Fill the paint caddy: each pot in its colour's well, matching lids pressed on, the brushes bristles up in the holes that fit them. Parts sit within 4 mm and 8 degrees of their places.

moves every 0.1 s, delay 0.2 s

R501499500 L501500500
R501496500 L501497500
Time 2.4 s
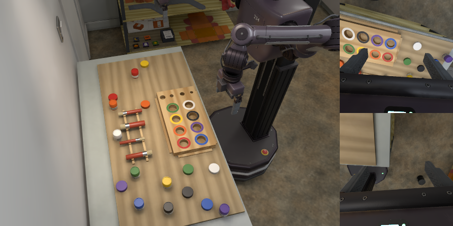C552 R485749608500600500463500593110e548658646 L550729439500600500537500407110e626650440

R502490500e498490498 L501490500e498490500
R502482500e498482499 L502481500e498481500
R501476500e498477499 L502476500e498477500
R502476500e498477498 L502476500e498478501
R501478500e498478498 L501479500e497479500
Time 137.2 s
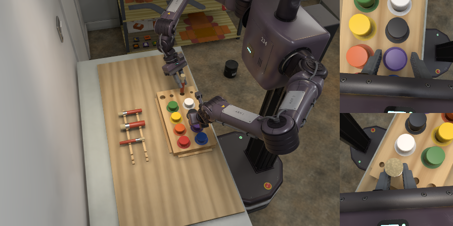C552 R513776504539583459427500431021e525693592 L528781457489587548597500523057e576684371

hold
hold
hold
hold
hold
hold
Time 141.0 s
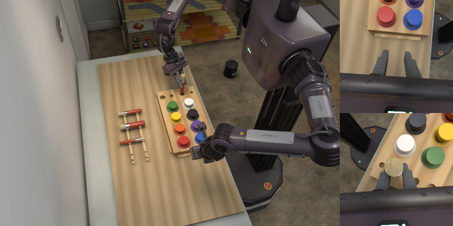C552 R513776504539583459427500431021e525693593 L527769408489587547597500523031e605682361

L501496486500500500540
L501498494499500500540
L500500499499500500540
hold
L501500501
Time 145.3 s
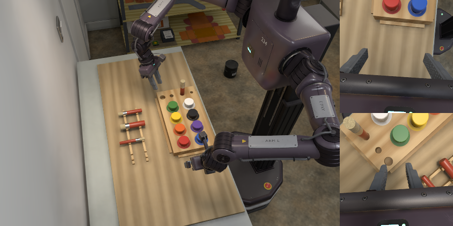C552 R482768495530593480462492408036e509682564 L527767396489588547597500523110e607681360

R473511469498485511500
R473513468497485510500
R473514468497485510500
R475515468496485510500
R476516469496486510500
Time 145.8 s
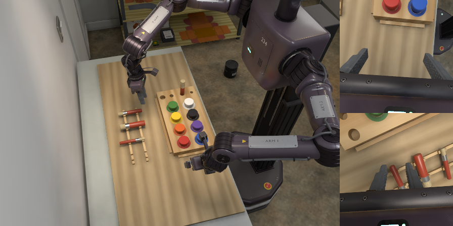C552 R466774477517597484494485401036e505683540 L527767396489588547597500523110e607681360

R481516473496488508500
R486515479496491506500
R493514488498495503500
R498511496499498502500
R501506500
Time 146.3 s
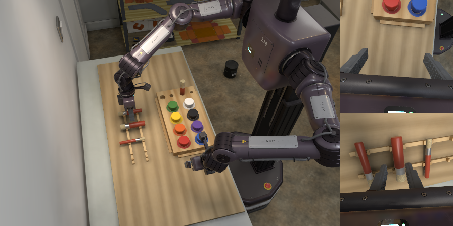C552 R454783461506598481521480404036e508690519 L527767396489588547597500523110e607681360

hold
hold
hold
hold
hold
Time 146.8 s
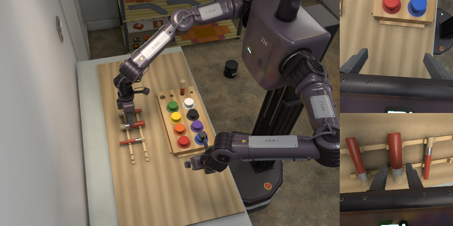C552 R453786459505598480523480405036e510693516 L527767396489588547597500523110e607681360

R503499503
hold
hold
R503499503
hold
R502499502
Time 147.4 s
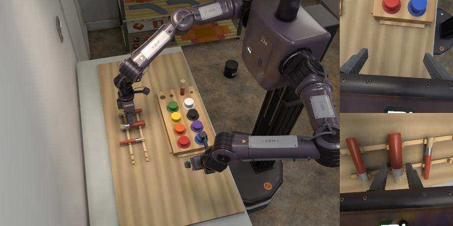C552 R453786459505598480523480405036e509693517 L527767396489588547597500523110e607681360

R502503501
R503510499
R503515498
R503516498
R503513499
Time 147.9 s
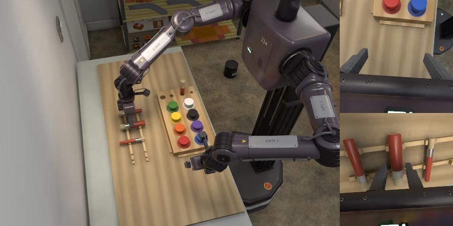C552 R453789459505598480523480405036e510695516 L527767396489588547597500523110e607681361

R503509501
R503504501500500500464
hold
R502499502
hold
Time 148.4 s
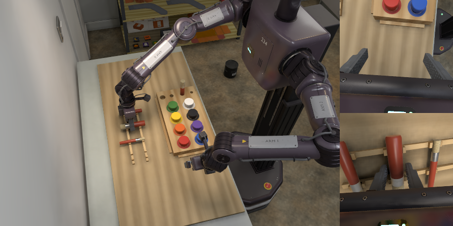C552 R453795457505598481523480405036e512700511 L527767396489588547597500523110e607681360

hold
hold
R503495503
R503487503
R504484506499499502500
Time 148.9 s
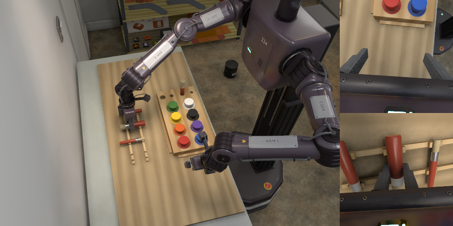C552 R453795457505598481523480405024e513700511 L527767396489588547597500523110e607681361

R506485511499496506500
R509487514498493511500
R511488516496490514500e489489556
R512488517495488516500
R514487519493486520500
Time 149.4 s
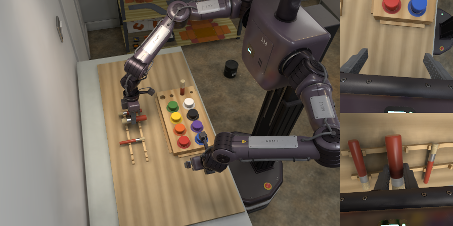C552 R455788461494597478532481407024e506692527 L527767396489588547597500523110e607681360

R516487520491485522500
R518488521489484521500
R519488521488483520500
R519488520486482519500
R519488519484483518500
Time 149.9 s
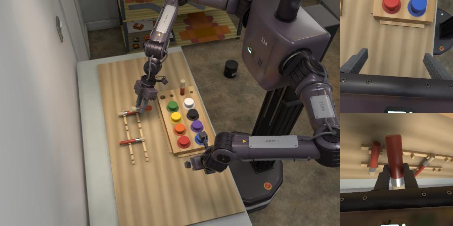C552 R463781472467585458563486423024e508687561 L527767396489588547597500523110e607681360

R520488519483483517500e532518551 Le496498501
R520488519482482516500
R520488519480482515500e532520535
R520488519479482514500e528517527
R521490520479482512500 L501500500
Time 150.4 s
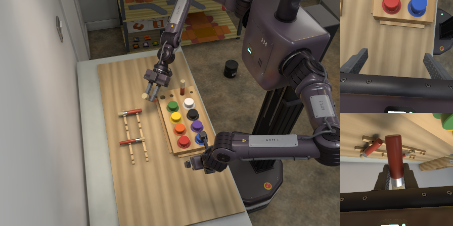C552 R473774482463555425587491451024e523693591 L527767397489588547597500523110e607681361

R521490520479482510500
R521492520479482508500
R520494518481483506500
R517497514485486504500
R513501511489490503500
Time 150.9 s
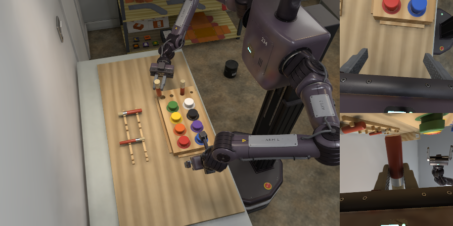C552 R484769493484515402599497484024e534701600 L527767397489588547597500523110e607680361

R509506506493495501500
R505509502497498500500
R502505500
hold
R501500500
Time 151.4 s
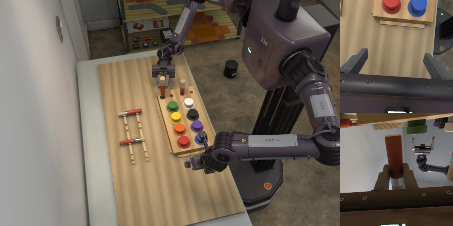C552 R489771497496500400600499496024e532708597 L527767397489588547597500523110e607681361

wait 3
R500499499
hold
R500499499
hold
hold
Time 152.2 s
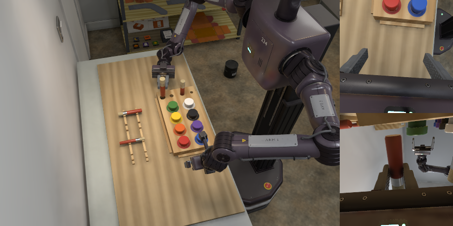C552 R488772497496500400600499496024e532709596 L527767397489588547597500523110e607680361

hold
R501504501
R500509501
R500510500
R500509500
R501512501500500501500
